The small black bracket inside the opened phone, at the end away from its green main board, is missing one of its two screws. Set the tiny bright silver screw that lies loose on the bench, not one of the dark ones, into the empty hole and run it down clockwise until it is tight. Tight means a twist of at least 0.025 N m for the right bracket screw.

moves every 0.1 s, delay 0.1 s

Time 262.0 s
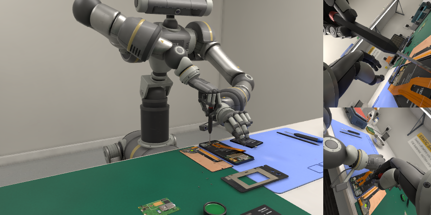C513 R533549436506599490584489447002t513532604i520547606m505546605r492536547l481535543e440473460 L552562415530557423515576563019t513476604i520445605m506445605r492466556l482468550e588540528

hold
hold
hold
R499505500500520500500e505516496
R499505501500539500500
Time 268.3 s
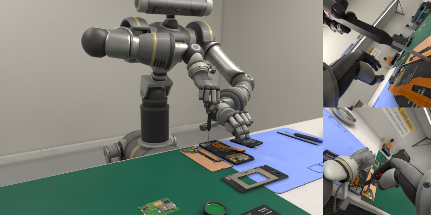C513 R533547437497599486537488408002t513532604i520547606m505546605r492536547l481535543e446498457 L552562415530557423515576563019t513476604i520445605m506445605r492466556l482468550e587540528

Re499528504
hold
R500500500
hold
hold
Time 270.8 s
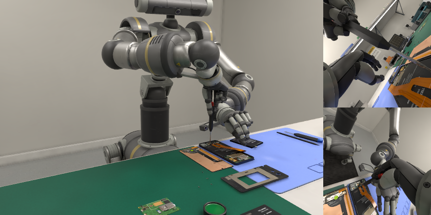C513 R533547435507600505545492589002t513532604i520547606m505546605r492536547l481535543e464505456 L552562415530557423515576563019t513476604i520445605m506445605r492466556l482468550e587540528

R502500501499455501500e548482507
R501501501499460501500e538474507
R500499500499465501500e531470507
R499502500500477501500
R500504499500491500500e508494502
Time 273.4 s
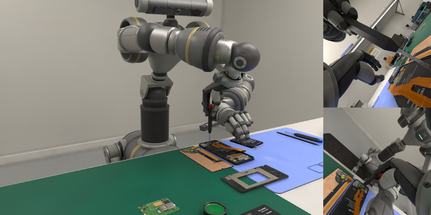C513 R533549435499600508452492588002t513532604i520547606m505546605r492536547l481535543e489493459 L552562415530557423515576563019t513476604i520445605m506445605r492466556l482468550e588540528

hold
R500501500
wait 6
R499500500
hold
hold
R500501500
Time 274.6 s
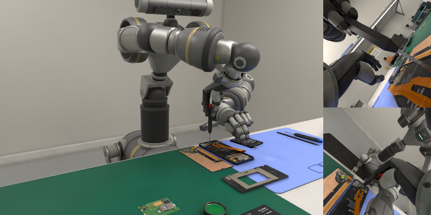C513 R533549436499600508452492588002t513532604i520547606m505546605r492536547l481535543e488493459 L552562415530557423515576563019t513476604i520445605m506445605r492466556l482468550e588540528

hold
R500502500
R500504500
R500505500
R500506500
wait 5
R500505499500517500500
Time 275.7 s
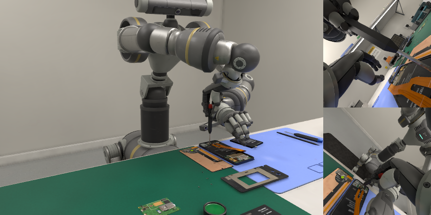C513 R533549436499600508452492588002t513532604i520547606m504546604r492536547l481535543e489494459 L552562415530557423515576563019t513476604i520445605m506445605r492466556l482468550e587540528

R499505499500535499500t500510497m500495499
R497505499501543498500e458501490
R497505499501544498500e452499491
R498505500501544499500e449500493
R498505500501541498500e450500496
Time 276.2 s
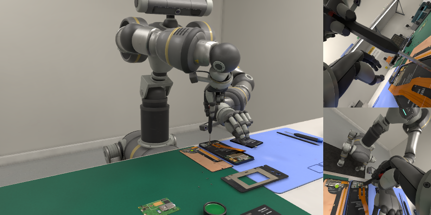C513 R533549436506600507506493600002t511532604i520546605m504547605r492536547l481535543e473494456 L552562415530557423515577563019t513476604i520445605m506445605r492466556l482468550e587540528

R498505500501526499500
R499505500500510500500
hold
Rt503510497m500493497
hold
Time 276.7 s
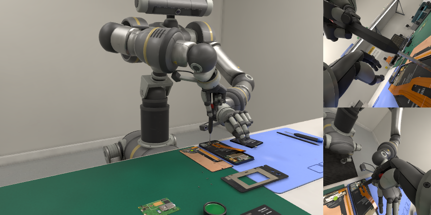C513 R533549436510599504544492590002t511532604i520546605m504547606r492536547l481535543e460493455 L552562415530557423515576563019t513476604i520445605m506445605r492466556l482468550e587540528

hold
R499505500
hold
R499505499500504500500
R498505500500522500500
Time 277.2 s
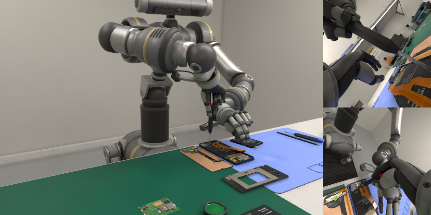C513 R533549436510599504544492590002t511532604i520546605m504547605r492536547l481535543e460493455 L552562415530557423515576563019t513476604i520445605m506445605r492466556l482468550e588540528

R497506501500541500500e455496505
R496505501500550499500t504510497e449490508
R498505502500548498500e457486509
R499505501501531498500
hold
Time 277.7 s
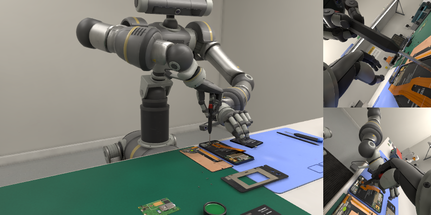C513 R532549436512599496590491544002t512532604i520546605m504547605r492536547l481535543e440489458 L552562415530557423515576563019t513476604i520445605m506445605r492466556l482468550e587540528

R499505500
hold
hold
hold
R499505500500512500500
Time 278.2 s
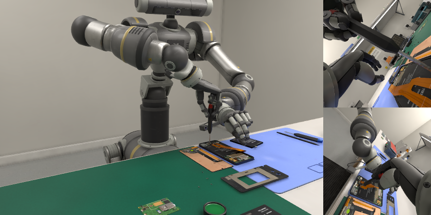C513 R532549436513599495593490534002t512532604i520546605m504546605r492536547l481535543e438488459 L552562415530557423515576563019t513476604i520445605m506445605r492466556l482468550e587540528

R499506500500524500500
R499506501501528499500e497472504
R500506502501525499500e506463504
R500505501501519500500e513466503
R499505501500515500500e515470503
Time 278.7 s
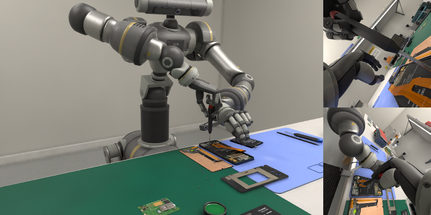C513 R533549436512599491599488499002t512532604i520546605m504546605r492536547l481535543e437477461 L552562415530557423515577563019t513476604i520445605m506445605r492466556l482468550e588540528

R498506501501513500500e514476503
R499506501501512500500m500493496
R499506501501512500500
R499506500501512500500
R498505498500512500500
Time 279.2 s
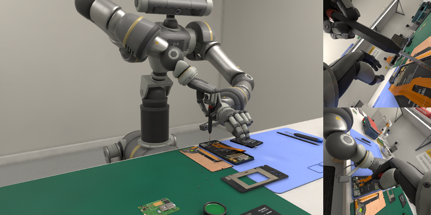C513 R533549437510599489596487476001t513532604i520546605m504546605r492536547l481535543e440469462 L552562415530557423515577563019t513476604i520445605m506445605r492466556l482468550e587540528

R499505499500512500500
R499505500500510500500
hold
R499505499
hold
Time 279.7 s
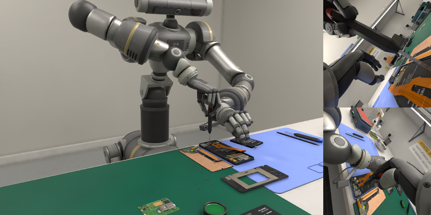C513 R532549437509599487591486460002t513532604i520546605m504546604r492536547l481535543e436476461 L552562415530557423515576563019t513476604i520445605m506445605r492466556l482468550e587540528

hold
R499506500501519500500e502514497
R500506501501538498500e509521494
R501505501501547497500e522519491
R501505500501550497500e535513489
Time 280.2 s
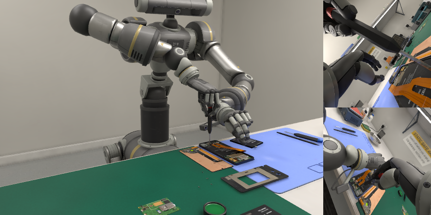C513 R532549437507599485577486438002t513532604i520546605m504546604r492536547l481535543e438480460 L552562415530557423515577563019t513476604i520445605m506445605r492466556l482468550e587540528

R501506500500551498500e545510490
R501505500500550498500e549509493
R500505501500534499500e535507496
R500506500500514500500
R499505499i498494498m501495498
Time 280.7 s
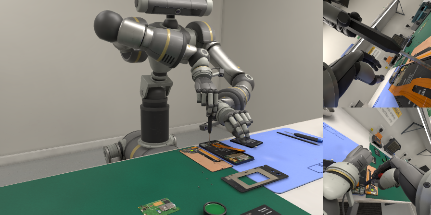C513 R533549437498599483506483402002t513532604i520546605m504546604r492536547l481535543e457485456 L552562415530557423515577563019t513476604i520445605m506445605r492466556l482468550e587540528

R499505500501501500500
hold
hold
Rt500510496m500495498
R499505499500502501500
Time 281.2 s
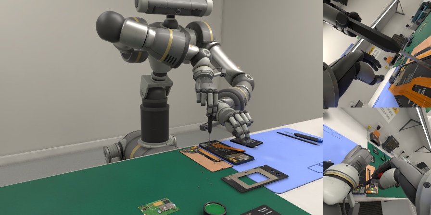C513 R533549437498599483503483401002t514532604i520547606m505546605r492536547l481535543e458485455 L552562415530557423515577563019t513476604i520445605m506445605r492466556l482468550e588540528

R500505499500518499500
R501506499501538497500e534511500
R502506500501549497500e545505503
R501506501500551497500e549491507
R501506500500552497500e549481511
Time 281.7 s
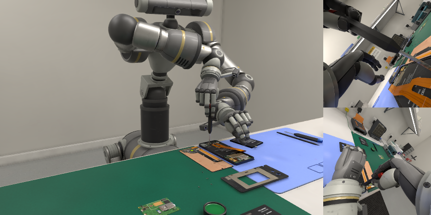C513 R533549437495599485459484410002t513532604i520547606m505546605r492536547l481535543e470487456 L552562415530557423515577563019t513476604i520445605m506445605r492466556l482468550e587540528

R501505499500551497500e543483512
R501505499500535498500e527493508
R500505499500515499500
hold
hold
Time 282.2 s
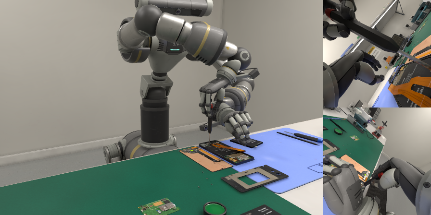C513 R534549437490599489411487457002t513532604i520547606m505546605r492536547l481535543e487480460 L552562415530557423515576563019t513476604i520445605m506445605r492466556l482468550e587540528

hold
R500505500
hold
hold
R500503500
R500500500
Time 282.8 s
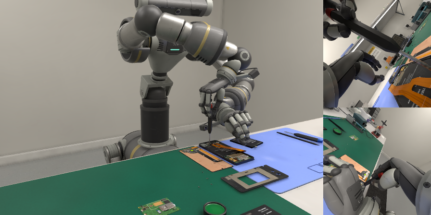C513 R534549437490599489410487458002t513532604i520547606m505546605r492536547l481535543e487480460 L552562415530557423515577563019t513476604i520445605m506445605r492466556l482468550e587540528

R500497499
R499494500500497500500e499489502
R499494500500479501500e492482501
R499497501500460502500e481481499
R498501501500452503500
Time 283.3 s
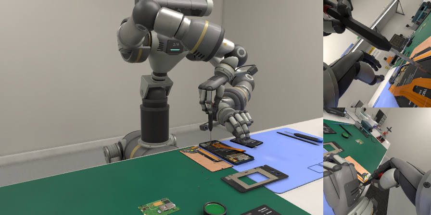C513 R534547437491599488421486440002t513532604i520547606m505546605r492536547l481535543e485476460 L552562415530557423515577562019t513476604i520445605m506445605r492466556l482468550e588540528

R499501501500451503500e468483497
R499501501500450503500
R499501500499450503500e451501494
R498501500499450503500e443512494
R498501500500454503500e443517497
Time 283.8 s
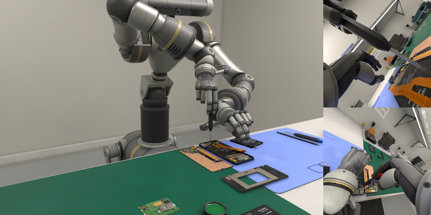C513 R533547437500599483502483401002t513532604i520547606m505546605r492536547l481535543e466470458 L552562415530557423515577563019t513476604i520445605m506445605r492466556l482468550e588540528

R499500499500471502500
R500499499499489500500
hold
L500501500
hold
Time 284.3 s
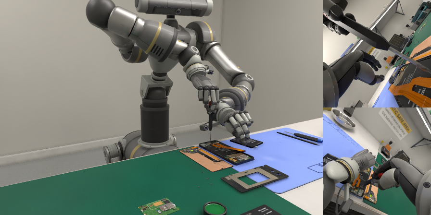C513 R533547437504598483537483409002t513532604i520547606m505546605r492536547l481535543e450474458 L552562415530557423515576563019t513476604i520445605m506445605r492466556l482468550e588540528

hold
R500501500e497508499
Re492521497
Re489530497
Re489532498
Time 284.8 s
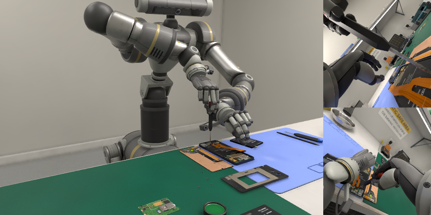C513 R533547437504598483537483409002t513532604i520547606m505546605r492536547l481535543e449478457 L552562415530557423515576563019t513476604i520445605m506445605r492466556l482468550e587540528

Re490531500
Re492531500
Re494531501
Re495531502
Re496530504
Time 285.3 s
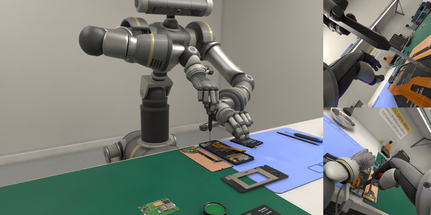C513 R533548437504598483537483409002t513532604i520547606m505546605r492536547l481535543e444495457 L552562415530557423515576563019t513476604i520445605m506445605r492466556l482468550e588540528

Re497530505
Re499530505
R500501499e500525504
Re500513503
hold
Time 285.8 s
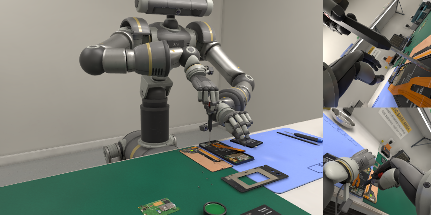C513 R533548437504599483537483408002t513532604i520547606m505546605r492536547l481535543e442511459 L552562415530557423515576563019t513476604i520445605m506445605r492466556l482468550e588540528

hold
hold
hold
R500500498502500500500
R499499496504497500500
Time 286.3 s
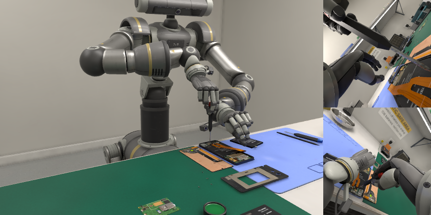C513 R533548437504599483537483409002t513532604i520547606m505546605r492536547l481535543e442511460 L552562415530557423515576563019t513476604i520445605m506445605r492466556l482468550e587540528

R499499495503480501500
R498500497501462501500
R498500498500454501500
R499500499500453500500e478476504
R500499498501458500500e488471500
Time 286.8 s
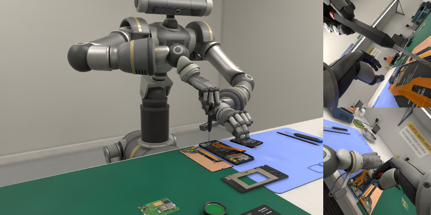C513 R532548436507599490574488434002t513532604i520547606m505546605r492536547l481535543e432508462 L552562415530557423515576563019t513476604i520445605m506445605r492466556l482468550e587540528

R499498497500465499500e497478498
R500499498500467499500
R500500498500467500500
R501500499500466500500
R502500499500463500500
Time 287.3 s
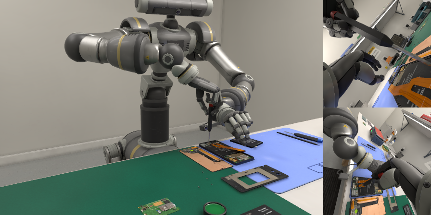C513 R532547435512599498599488501002t513532604i520547606m505546605r492536547l481535543e431500461 L552562415530557423515576563019t513476604i520445605m506445605r492466556l482468550e588540528

R502500499500458500500
R502500499500453500500e542507491
R502500500499451500500
R502499500499451500500
R502501500499451501500
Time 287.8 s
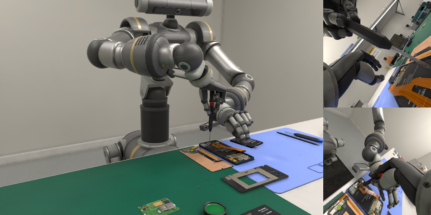C513 R533547435510599507567488574002t513532604i520547606m505546605r492536547l481535543e450505457 L552562415530557423515576563019t513476604i520445605m506445605r492466556l482468550e587540528

R502501499499451501500e563491501
R502500500499451501500
R501500501499453501500e557485509
R501501501499461502500e545477509
R501500500499469501500e535471509
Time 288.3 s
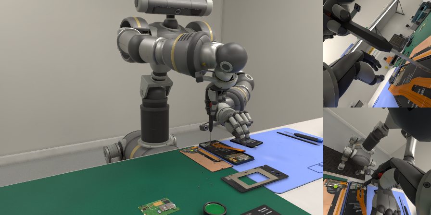C513 R534548435500599512486488598002t513532604i520547606m505546605r492536547l481535543e481501458 L552562415530557423515576563019t513476604i520445605m506445605r492466556l482468550e587540528

R500499500499473500500e530473509
R500500500499479500500t499510497e521483508
R500503499500490501500
R499505499
hold
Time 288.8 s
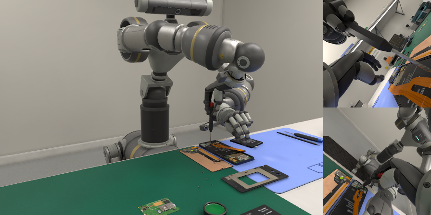C513 R534548435495599511453488587002t513532604i520547606m505546605r492536547l481535543e495491462 L552562415530557423515576563019t513476604i520445605m506445605r492466556l482468550e587540528

hold
hold
hold
hold
hold
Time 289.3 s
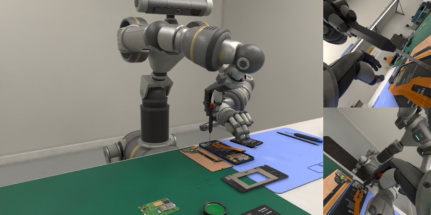C513 R534548435495599511453488587002t513532604i520547606m505546605r492536547l481535543e495492462 L552562415530557423515576563019t513476604i520445605m506445605r492466556l482468550e587540528

R500500500
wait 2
R500501500
hold
R500501500
R500501500
